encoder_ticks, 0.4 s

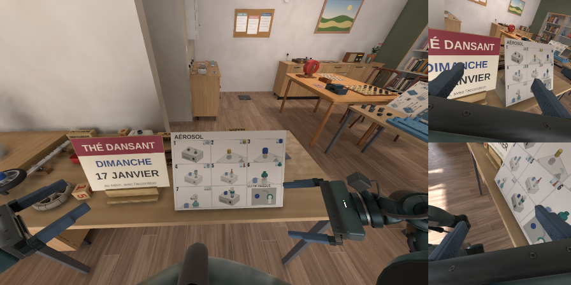R joints -24 29 36 141 -83 87 -59, 285 -223 193, 36 79 -50, 93 -30 20, 110. L joints -29 16 49 140 -76 64 -47, 327 295 257, 79 -60 -7, -60 -80 4, 110. Torso joints 386. Base. Camera 115 -9 548, 79 -8 -61, -10 -99 0
1776,2379,2459,3655,1105,3041,1375,110,1723,2231,2602,3638,1185,2780,1513,110,386,0,0,2048

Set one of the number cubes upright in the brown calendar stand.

1776,2380,2460,3654,1106,3041,1374,110,1723,2231,2602,3639,1184,2779,1513,110,386,23,69,2010
